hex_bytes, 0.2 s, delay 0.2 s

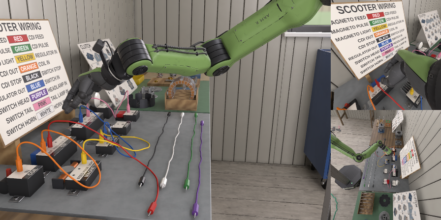R -249 212 759, -61 73 -30, -46 -3 89, 8, tips 15 31 124, 15 64 125, 7 44 74, -10 40 66. Base. Camera 358, 0 28 96, 100 0 0

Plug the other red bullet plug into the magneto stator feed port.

7FC7F27F9800800800EAA800800800800800800800800800800800800800800800
